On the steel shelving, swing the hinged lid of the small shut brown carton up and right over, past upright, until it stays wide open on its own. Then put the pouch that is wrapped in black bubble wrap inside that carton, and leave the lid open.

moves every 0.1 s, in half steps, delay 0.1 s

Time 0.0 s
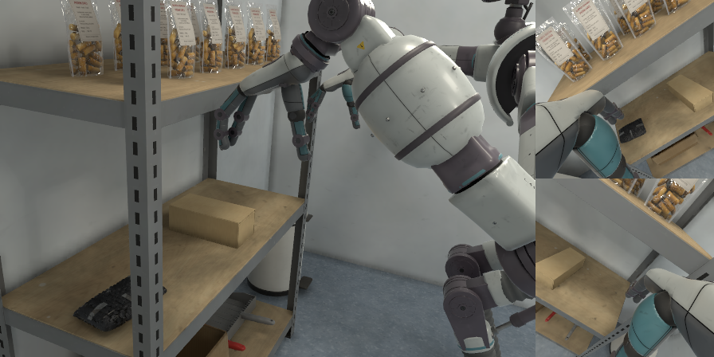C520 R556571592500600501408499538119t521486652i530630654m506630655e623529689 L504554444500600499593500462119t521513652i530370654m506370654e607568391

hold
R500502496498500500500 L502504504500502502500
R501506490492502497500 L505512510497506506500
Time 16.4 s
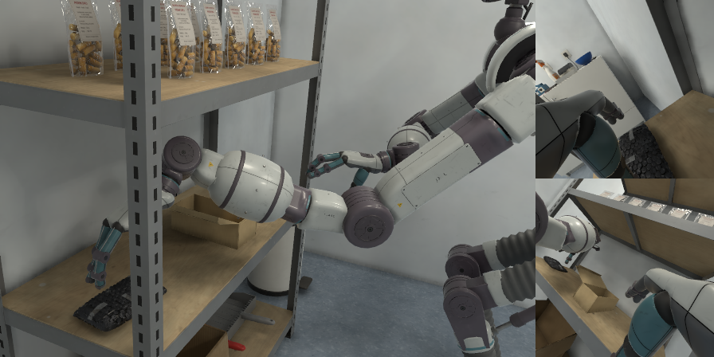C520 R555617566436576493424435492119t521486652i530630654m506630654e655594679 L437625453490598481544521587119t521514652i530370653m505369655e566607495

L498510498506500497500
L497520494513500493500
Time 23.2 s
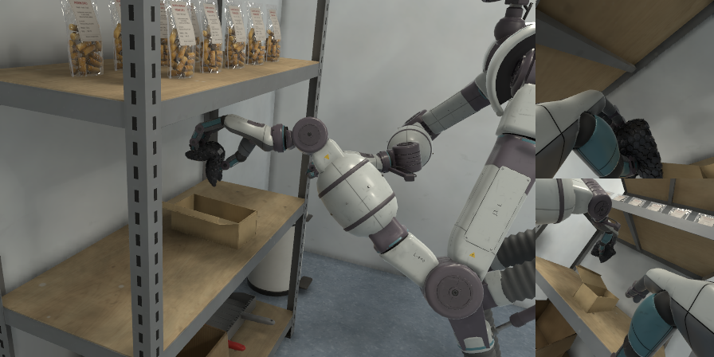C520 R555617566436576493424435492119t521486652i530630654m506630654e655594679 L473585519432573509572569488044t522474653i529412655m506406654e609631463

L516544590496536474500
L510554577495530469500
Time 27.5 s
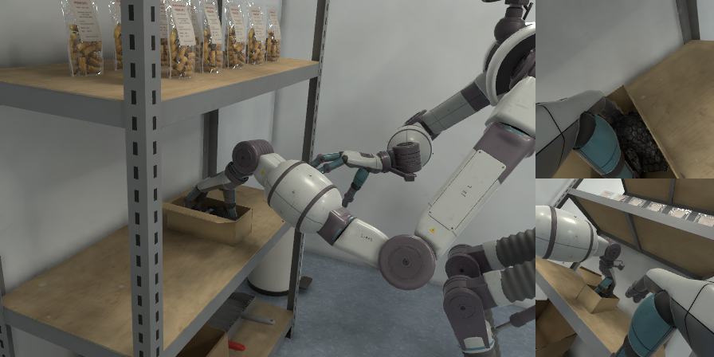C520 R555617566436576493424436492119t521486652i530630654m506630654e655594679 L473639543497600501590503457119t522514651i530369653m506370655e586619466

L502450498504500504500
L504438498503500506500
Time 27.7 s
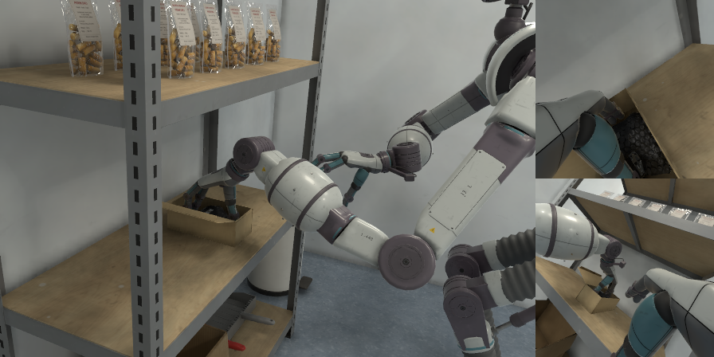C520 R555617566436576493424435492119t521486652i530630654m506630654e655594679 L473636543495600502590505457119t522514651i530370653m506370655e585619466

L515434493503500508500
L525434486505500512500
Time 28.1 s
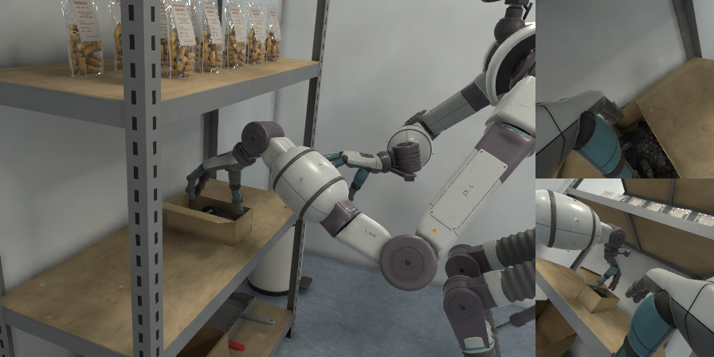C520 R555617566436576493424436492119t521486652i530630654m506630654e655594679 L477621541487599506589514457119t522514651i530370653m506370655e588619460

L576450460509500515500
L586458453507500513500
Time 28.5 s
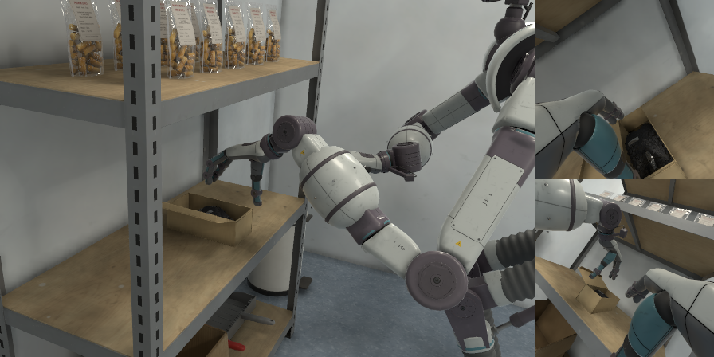C520 R555617566436576493424436492119t521486652i530630654m506630654e655594679 L490611534477597511587525458119t522514651i530370653m506369655e598622451

L587484449
L572490458
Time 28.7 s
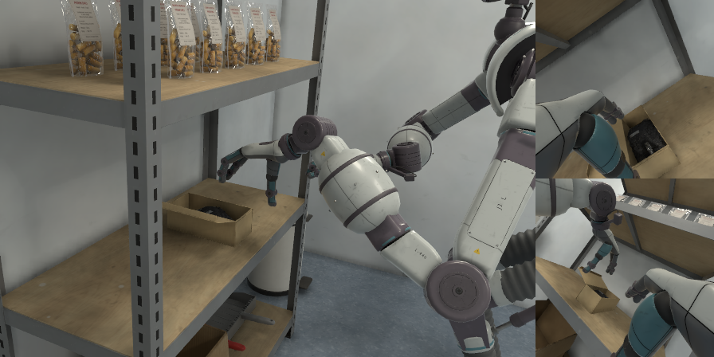C520 R555617566436576493424436492119t521486652i530630654m506630654e655594679 L499608529475596512587528459119t522514651i530370653m506369655e606622444

L551494468
L534498479
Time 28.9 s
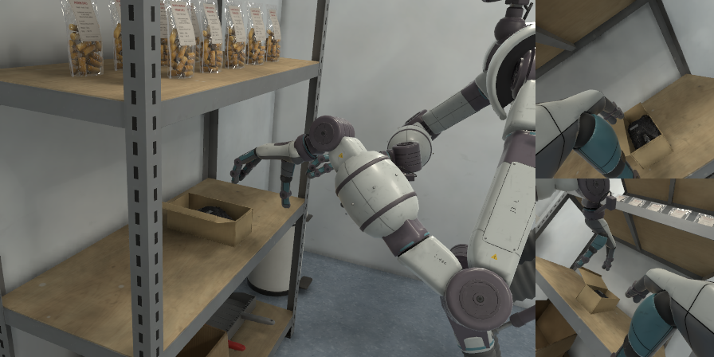C520 R555617566436576493424435492119t521486652i530630654m506630654e655594679 L507607524475596512587528459119t522514651i530370653m506369655e612622439

L517500489
hold
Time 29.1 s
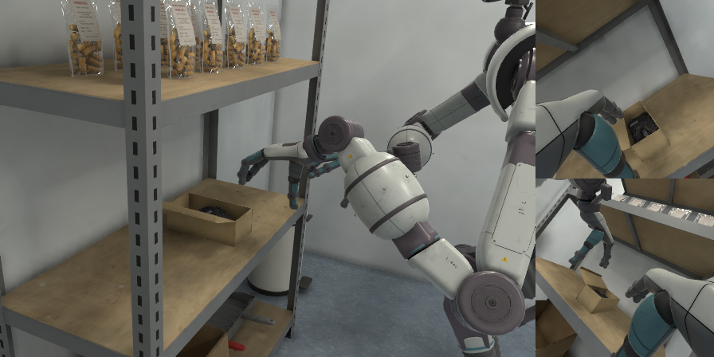C520 R555617566436576493424435492119t521486652i530630654m506630654e655594679 L511606522475596512587528459119t522514651i530370653m506369655e616622436

L500500500500500500500
hold
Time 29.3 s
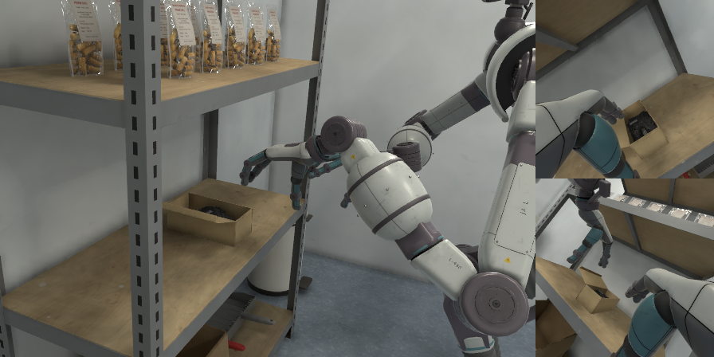C520 R555617566436576493424435492119t521486652i530630654m506630654e655594679 L512606522475596512587528459119t522514651i530370653m506369655e616622436

hold
hold
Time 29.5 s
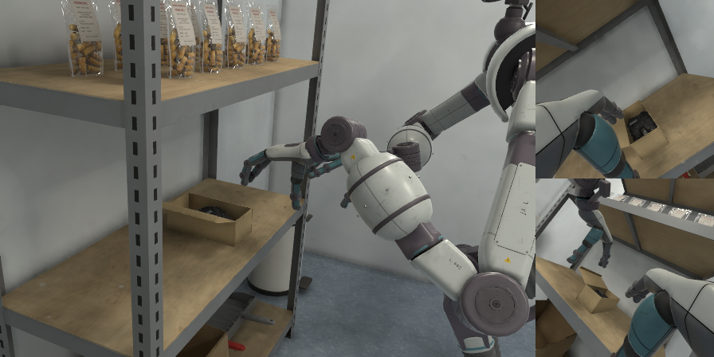C520 R555617566436576493424436492119t521486652i530630654m506630654e655594679 L512606522475596512587528459119t522514651i530370653m506369655e616622436

hold
hold
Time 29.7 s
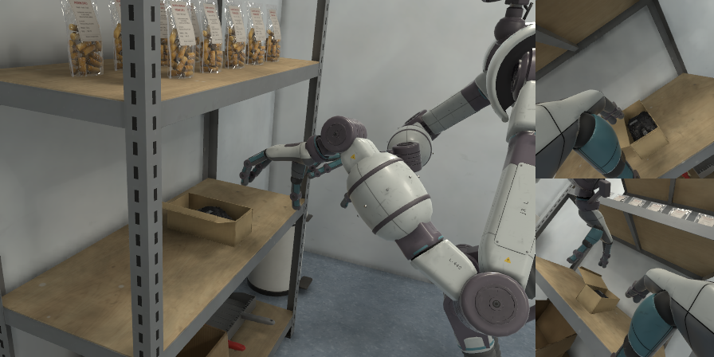C520 R555617566436576493424436492119t521486652i530630654m506630654e655594679 L512606522475596512587528459119t522514651i530370653m506369655e616622436

hold
hold
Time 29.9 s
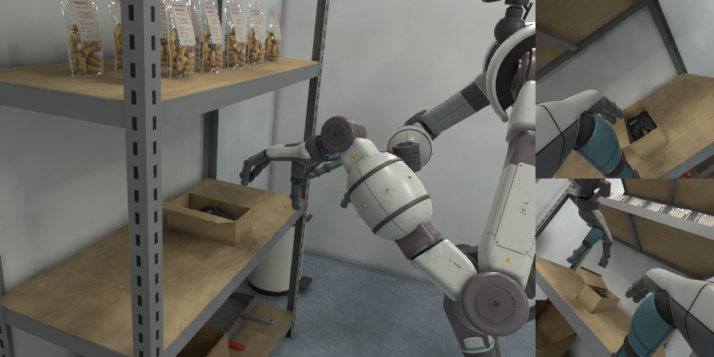C520 R555617566436576493424436492119t521486652i530630654m506630654e655594679 L512606522475596512587528459119t522514651i530370653m506369655e616622436

hold
hold
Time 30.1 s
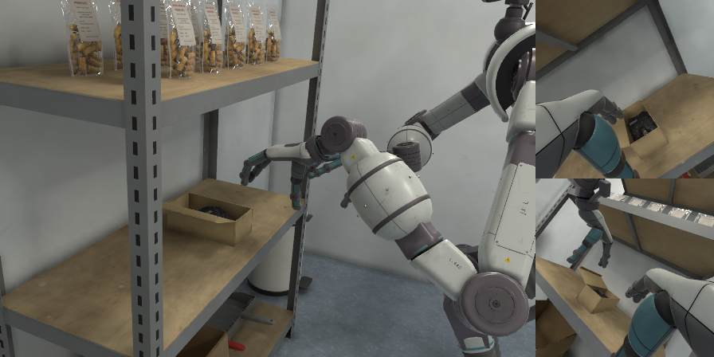C520 R555617566436576493424436492119t521486652i530630654m506630654e655594679 L512606522475596512587528459119t522514651i530370653m506369655e616622436

done
